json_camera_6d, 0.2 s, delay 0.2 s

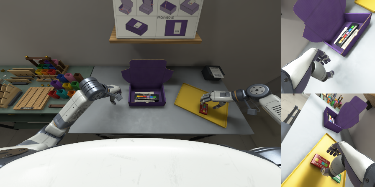R 443 77 613, -1 54 84, -91 -35 21, 59, tips 15 9 124, 21 84 126, 4 84 125, -13 85 122, -27 86 110. L -148 39 575, -5 64 76, -34 71 -62, 34, tips 15 -22 124, 21 -71 125, 4 -71 125, -13 -71 121, -28 -73 110. Base. Head 0 57. Camera 1426, 0 -54 -84
{"right": {"position": [0.443, 0.077, 0.613], "rotation": [-0.411, 0.767, -0.492, -0.911, -0.352, 0.213], "gripper": 0.059, "thumb": [0.015, 0.009, 0.124], "index": [0.021, 0.084, 0.126], "middle": [0.004, 0.084, 0.125], "ring": [-0.013, 0.085, 0.122], "little": [-0.027, 0.086, 0.110]}, "left": {"position": [-0.148, 0.039, 0.575], "rotation": [0.940, 0.290, -0.181, -0.338, 0.708, -0.621], "gripper": 0.034, "thumb": [0.015, -0.022, 0.124], "index": [0.021, -0.071, 0.125], "middle": [0.004, -0.071, 0.125], "ring": [-0.013, -0.071, 0.121], "little": [-0.028, -0.073, 0.110]}, "base": [0.000, 0.000, 0.000], "head": [-0.001, 1.000]}

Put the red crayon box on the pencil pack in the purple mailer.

{"right": {"position": [0.445, 0.095, 0.643], "rotation": [-0.439, 0.756, -0.485, -0.899, -0.375, 0.229], "gripper": 0.059, "thumb": [0.015, 0.009, 0.124], "index": [0.021, 0.084, 0.126], "middle": [0.004, 0.084, 0.125], "ring": [-0.013, 0.085, 0.122], "little": [-0.027, 0.086, 0.110]}, "left": {"position": [-0.147, 0.039, 0.575], "rotation": [0.940, 0.290, -0.181, -0.338, 0.707, -0.621], "gripper": 0.034, "thumb": [0.015, -0.022, 0.124], "index": [0.021, -0.071, 0.125], "middle": [0.004, -0.071, 0.125], "ring": [-0.013, -0.070, 0.121], "little": [-0.028, -0.073, 0.109]}, "base": [0.000, 0.000, 0.000], "head": [-0.002, 1.000]}
